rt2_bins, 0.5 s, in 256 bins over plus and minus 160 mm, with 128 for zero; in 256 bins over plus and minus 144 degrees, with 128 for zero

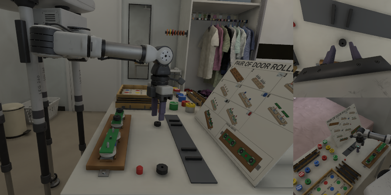R 696 -175 45, 0 0 -100, 64 -77 0, 43. Base. Camera 792 -794 274, -22 94 -25, 97 23 4

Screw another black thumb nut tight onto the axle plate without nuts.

0 128 128 122 128 128 129 155 128 128 128
